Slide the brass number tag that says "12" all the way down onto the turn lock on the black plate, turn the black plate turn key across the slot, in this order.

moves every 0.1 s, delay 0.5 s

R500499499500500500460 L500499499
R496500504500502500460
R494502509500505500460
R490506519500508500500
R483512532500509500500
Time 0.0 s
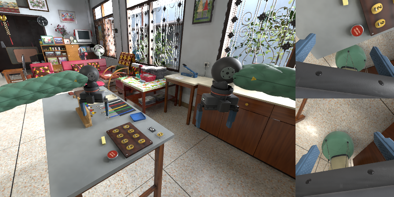C523 R566577359500600500600500500110e676542301 L432591403500600500600500500110e340553319

R478516541500510500460e473502537 L500498499
R476517543501511500478e471502537
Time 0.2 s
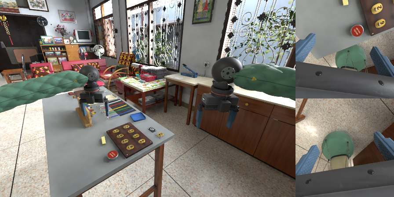C523 R565577360500600500600500499110e676542302 L432591403500600500600500500110e340553319

R476518543501511500500e471504536
R475519543501511500500e470507536
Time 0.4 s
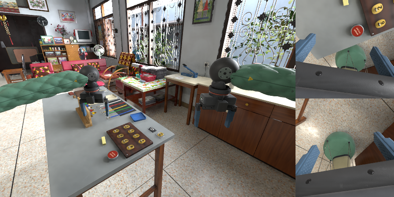C523 R564579364500600500600500493091e674542305 L432591403500600500600500500110e340553319

R476520543501511500500e467508536 L500498498
R477521542501511500500e467509534
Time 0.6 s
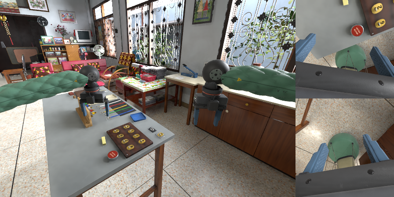C523 R559582372500600499599500487051e669542312 L432591403500600500600500500110e340553319

R478523542501511500500e466511533
R478523540501511500500e466511531
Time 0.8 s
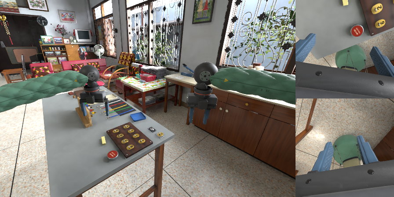C523 R554586381500600499598500479048e663542318 L433591403500600500600500500110e340553318

R478525540501511500500
R479525539501511500500
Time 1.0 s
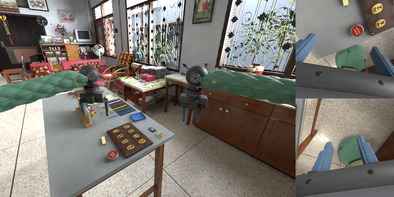C523 R549590390500600499596500471048e658543325 L432591403500600500600500500110e340553318

R480527539501511500500
R479529539501511501500
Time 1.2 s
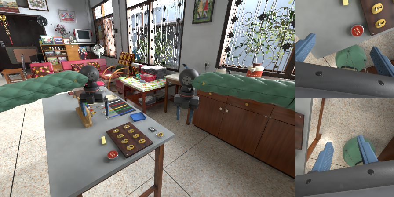C523 R545595398500600499593499464048e651545331 L432591403500600500600500500110e340553318

R481530537501511500500
R482532535501511500500
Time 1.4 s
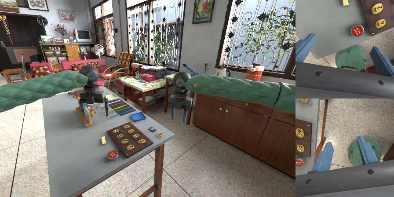C523 R540601407500600499590499456048e645547336 L432591403500600500600500500110e340553318

R482535534502510500500
R483537532502511500500e461521521
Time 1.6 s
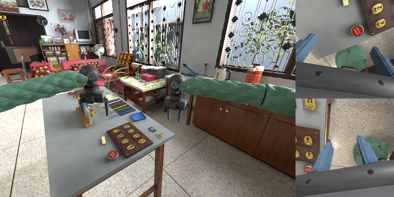C523 R536607415501600499586499449048e638550341 L433591403500600500600500500110e340553318

R487536527501511500500e466520517
R489535522501511501500
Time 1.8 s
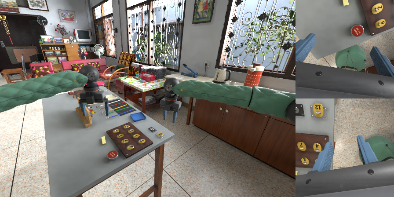C523 R531613423500600499582499443048e632553346 L433591403500600500600500500110e340553318

R493528515501509501500
R496518508501507500500
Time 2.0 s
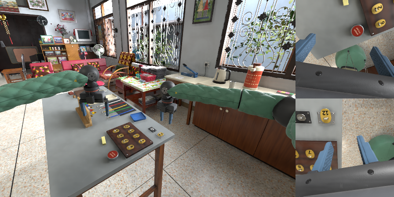C523 R527621430500600499577499437048e625557349 L433591403500600500600500500110e340553318

R498512504501505500500
R500508501
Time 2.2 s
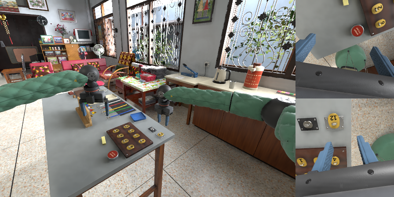C523 R524628436501600499572499431048e619559352 L433591402500600500600500500110e340553318

R501506499
R501504499
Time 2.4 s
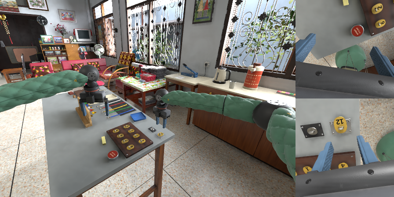C523 R523635439500600500567500426048e616563354 L433591402500600500600500500110e340553318

R501502499
hold
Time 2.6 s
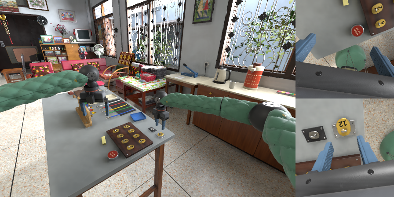C523 R522638440500600500564500424048e614565354 L433591402500600500600500500110e340553318

hold
hold
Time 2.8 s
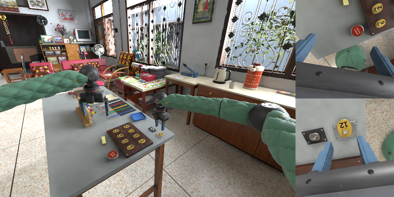C523 R522639441500600500564500423048e614565354 L433591402500600500600500500110e340553318

hold
hold
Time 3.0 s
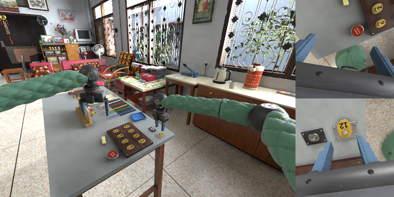C523 R522640441500600500564500423048e614566354 L433591402500600500600500500110e340553318

R502498498
R502497498
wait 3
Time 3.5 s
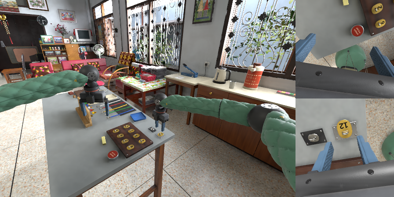C523 R522640441500600500564500423048e614566354 L433591402500600500600500500110e340553318

R502502500
R503506500
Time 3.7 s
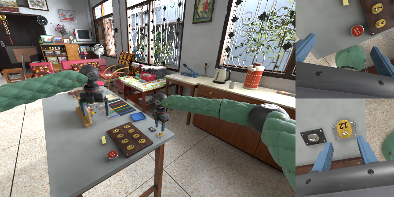C523 R522640440500600500564500423048e615566354 L433591402500600500600500500110e340553318

R503512500500501500500
R503515500
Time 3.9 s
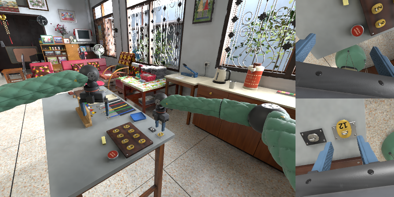C523 R522640440500600500564500423048e615566354 L433591402500600500600500500110e340553318

R503518500500501500500
R502517500500501500500
R501515500500502500500
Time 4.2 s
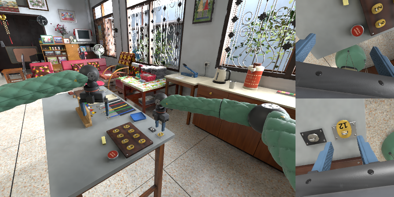C523 R522641441500600500564500423048e615566354 L433591402500600500600500500110e340553318

R501513499
R501509499
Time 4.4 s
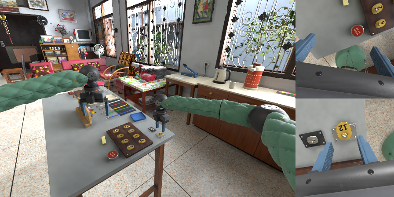C523 R523644441500600500563500423048e614568354 L433591402500600500600500500110e340553318

R501505499
R501502499
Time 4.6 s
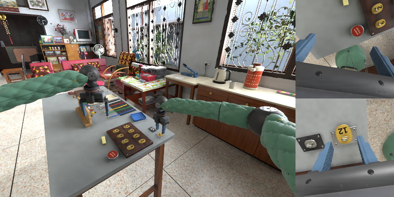C523 R523648441500600500563500422048e614570354 L433591402500600500600500500110e340553318

hold
R500499499
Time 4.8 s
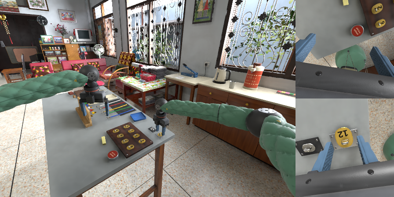C523 R523651441500600500562500421048e613572354 L433591402500600500600500500110e340553318

hold
hold
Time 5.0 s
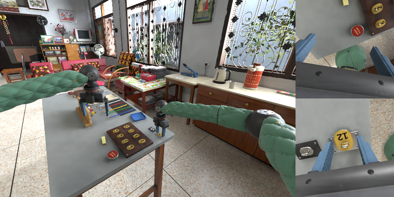C523 R523653441500600500562500421048e613573354 L433591402500600500600500500110e340553318

hold
R501498499500500500482
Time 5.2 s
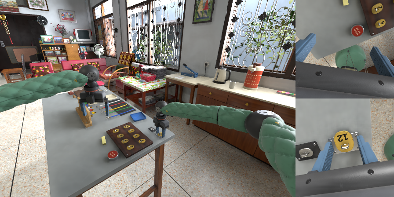C523 R523654441500600500562500421048e613573354 L433591402500600500600500500110e340553318

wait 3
R501499499
hold
